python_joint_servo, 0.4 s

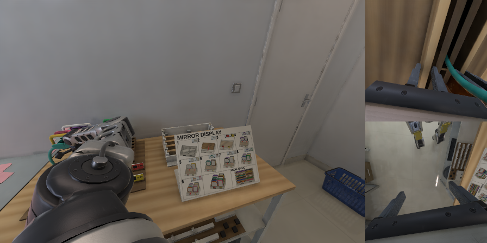R joints 127 37 -90 112 -54 98 -102, 324 -110 404, 0 0 -100, 0 100 0, 110. L joints 62 70 131 57 100 67 28, -24 766 64, 6 17 -98, 31 93 18, 28. Torso joints 475. Base. Head 55 25. Camera 93 76 561, 52 74 -42, 82 -57 0
right.servo_j([2.216, 0.642, -1.577, 1.962, -0.943, 1.713, -1.776])
right.gripper.move(0.110)
left.servo_j([1.090, 1.213, 2.286, 0.996, 1.742, 1.176, 0.495])
left.gripper.move(0.028)
torso.move(0.475)
base.move(0.000, 0.000, 0.000)
head.move(0.961, 0.436)

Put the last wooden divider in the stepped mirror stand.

right.servo_j([2.217, 0.642, -1.577, 1.962, -0.943, 1.714, -1.775])
left.servo_j([1.107, 1.194, 2.272, 1.043, 1.759, 1.166, 0.462])
left.gripper.move(0.024)
